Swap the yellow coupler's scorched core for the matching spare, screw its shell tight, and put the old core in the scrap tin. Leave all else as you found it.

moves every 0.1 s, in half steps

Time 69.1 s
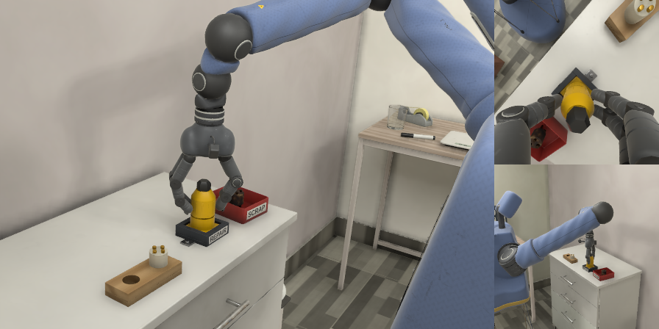C520 R484619515498600501401498484050t500464676i515535678m485536677e576503566

Rt500495500m500502500
hold
R501498498500486500500t500499501m500500501
R501498498500466500500
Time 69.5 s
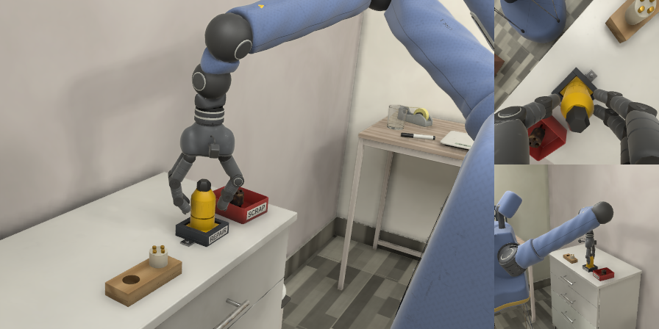C520 R484619515498600500402498481057t500459676i515539678m485539678e576503566

R501498498500440500500e504488495
R499498497500418500500
R499496497500406500500e504484491
R500498500501404498500
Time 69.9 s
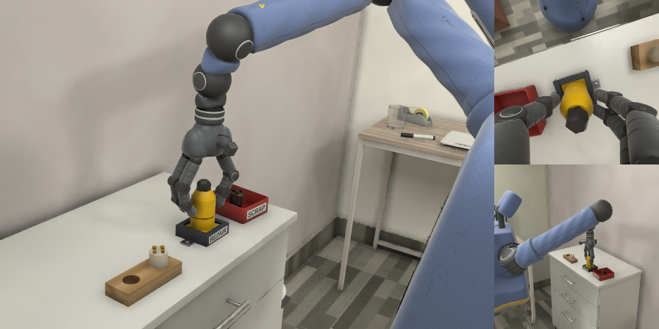C520 R484619515498600499427498432057t500460677i515539678m485539678e577500565

R500496500501402498500e501482487
R498496499500402500500
R498496499500402500500e500480485
R498498499500404500500
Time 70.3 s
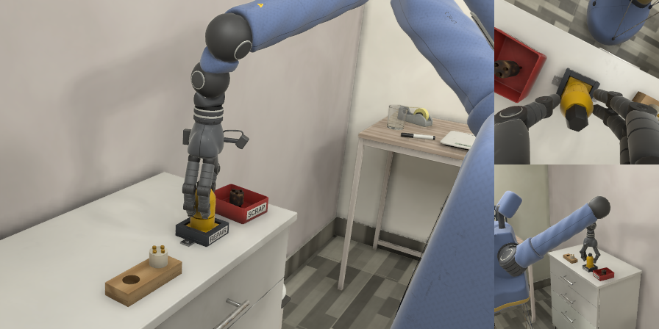C520 R484619515499600498490498400057t500460677i515539678m485539678e577495561

R499496497501404498500e496478480
R500498496501402498500
R499498497500402500500e495476478
R499498497500404500500
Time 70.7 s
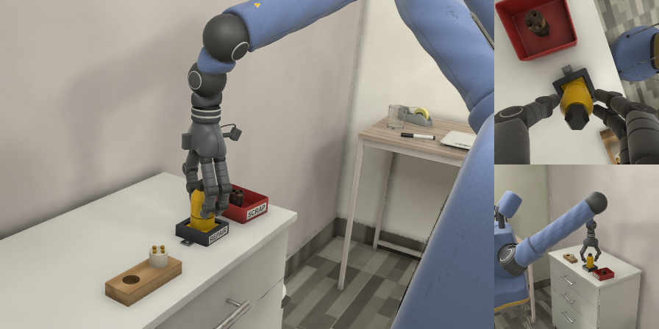C520 R484619515501600498558498419057t500460677i515539678m485539678e576490557

R499496497500402500500
R500498496500402500500e492476474
R499496497500402500500
R500496496502398501500
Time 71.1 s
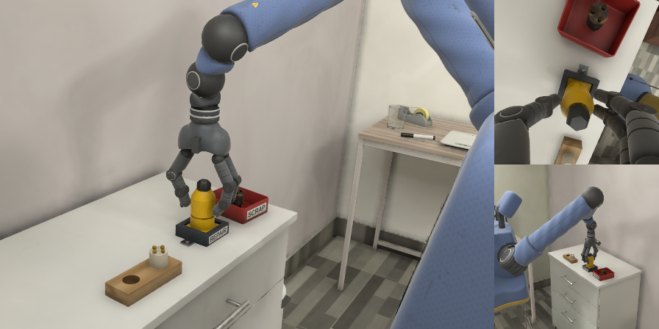C520 R484619515502600498597498478057t500460677i515539678m485539678e575484551

R500496496502396501500e493474468
R502498496501398498500
R502496496501400498500e495474467
R500498496500400500500
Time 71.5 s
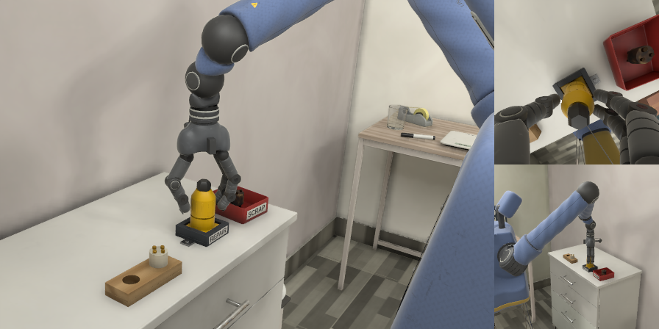C520 R484618514502600500586498551057t500460677i515539678m485539678e574478544

R501496498500398500500e498476471
R501496498501398498500
R502496496501398498500e495474467
R502498496500402500500t500505500i500496501m500495500
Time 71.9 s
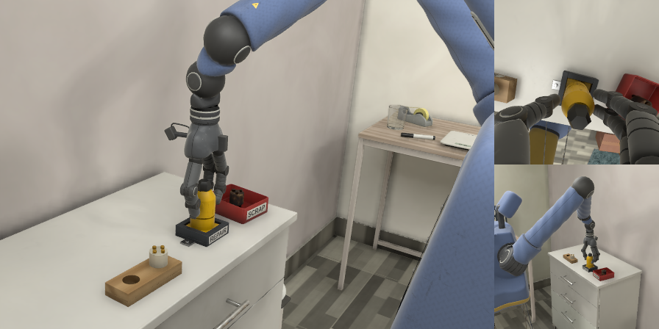C520 R484618514502600502527498596057t500460677i515539678m485539678e574472536

R502498496500420500500t500506500e504504506
R501498498500444500500t500506500i500495501m500495500e504528535
R500498500500472500500t500506500i500494500m500494500e501532540
R501498498t500506500i500494500m500500499e499524530
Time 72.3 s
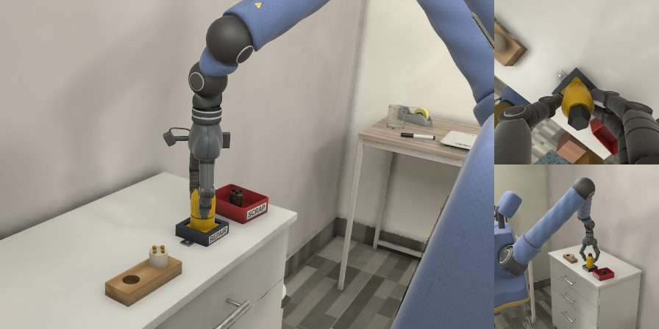C520 R484618514500600502484498599046t500465677i515534679m485534678e575474540

Rt500501500i500494500m500501500e497516516
R500498496500506500500t500506498i500495499m500495499
R500498496500522500500t500517495i500486496m500484497
R499498497500542500500t500528490i500479493m500478494
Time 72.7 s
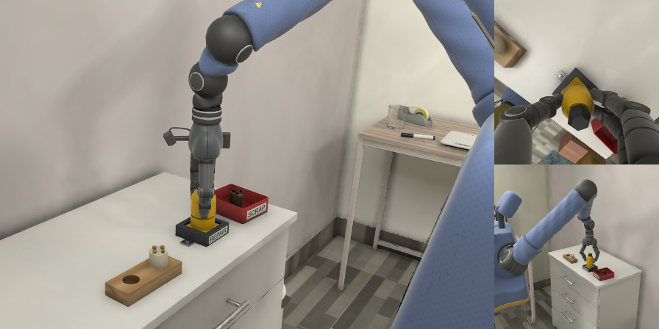C520 R484618514500600502490498599043t500467677i515532679m485533678e575476543

R499498497500570500500t500531488i500476492m500476493
R499498497500592500500i500476492e494526523
R499498497500600500500m500476493
R499498497500602500500
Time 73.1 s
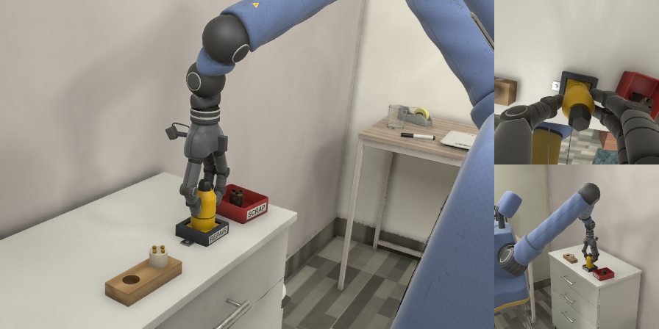C520 R484618514502600501549498587041t500468676i515531678m485532678e574481547

R499498497499602502500e497532530
R499500497501602503500
R499498497502602501500
R499500497500602500500e499534530
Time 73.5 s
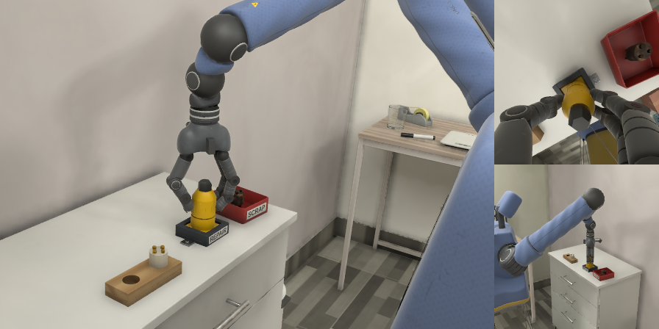C520 R484618515502600500595498530041t500468676i515531678m485532678e574487553

R499500497499600502500
R501500498499598502500e505530528
R502500496499598502500
R502500496500598500500
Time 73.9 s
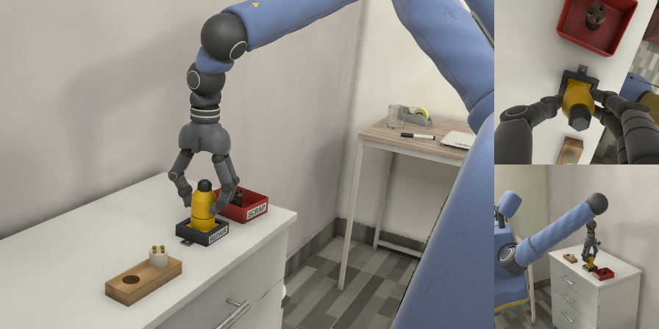C520 R484618515501600498591498458041t500468676i515531678m485532678e575493559

R500500496500598500500e503530523
R499502497500598500500
R500500496502596501500e503520517
R502500496502594501500e504510511
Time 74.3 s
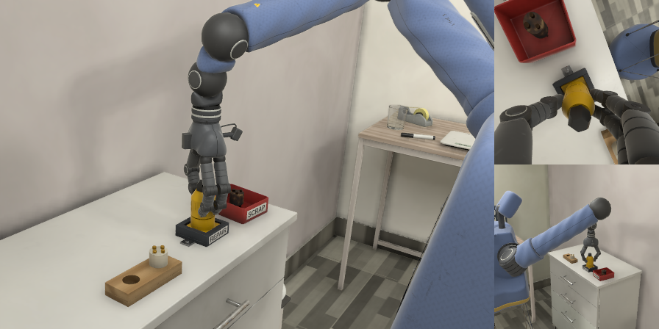C520 R484618515500600498541498409041t500468676i515531678m485532678e576498563

R500500496501592503500e504512511
R500500496499592502500
R502502496499594502500e502526519
R500502496500596500500
